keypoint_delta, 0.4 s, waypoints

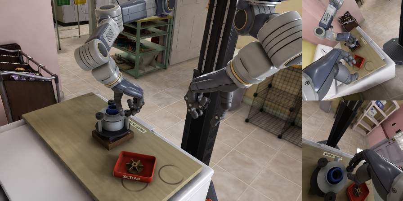R -46 422 662, -1 100 0, 89 1 46, 20, tips 14 28 124, 24 64 125, 6 63 125, -10 41 66, -22 39 60. L 148 294 462, -1 100 0, 71 1 -71, 29, tips 15 -24 124, 24 -69 125, 6 -69 125, -10 -40 66, -21 -40 59. Base. Camera 567, 4 49 87, 100 -7 0

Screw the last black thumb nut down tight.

R499500501516500529487500472t502508498i500497499m500497498r500500497l501501498 L498500501498499504504499497t500500500i501499500m500500500l500500500 B500500500
